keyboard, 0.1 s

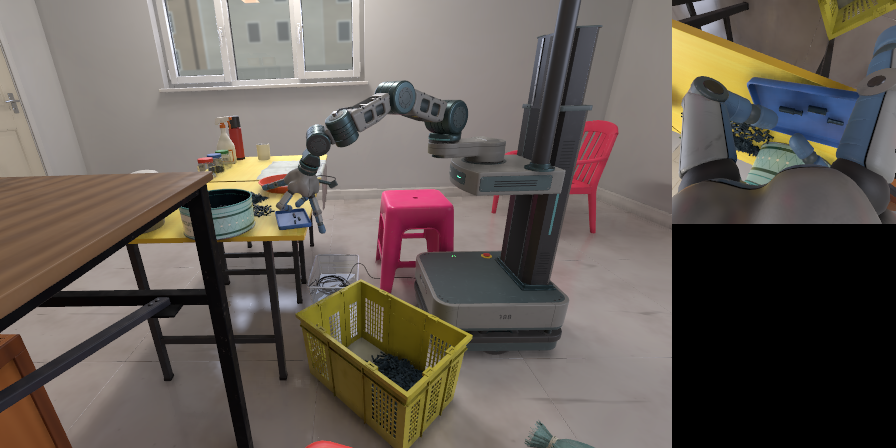R -156 356 1035, -39 89 24, -52 0 -85, 26, tips 0 -23 128, 124 0 138, 0 23 127, -124 0 138. Camera 997, -1 36 93, 100 3 0

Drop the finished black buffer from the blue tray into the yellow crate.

> f7 w1 k1 l2
